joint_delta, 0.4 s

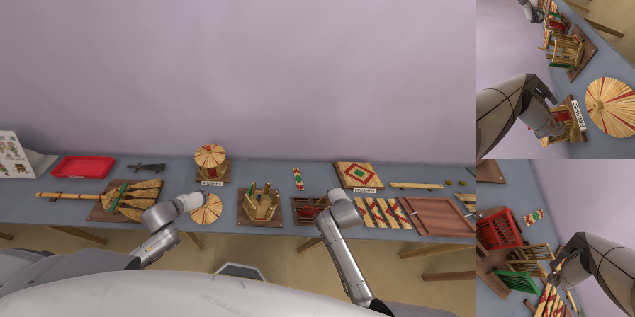R joints -9 21 -16 110 -20 -61 5, 493 -403 151, 11 -56 -82, 98 19 1, 6, tips 16 35 134, 17 67 135, 7 47 80, -11 43 71. L joints -19 38 -34 129 -3 -40 -29, 420 240 185, 61 27 -74, -40 92 0, 25, tips 14 -22 134, 16 -80 135, 7 -47 80, -11 -43 71. Torso joints 943. Base. Camera 128 11 856, 63 9 -78, 14 -99 0

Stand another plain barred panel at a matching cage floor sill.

R500499499501498499500501t500500500i500500500m500500500r500500499 L500500500500500500500501t500500500i500500500m500500500r500500499 B500500500
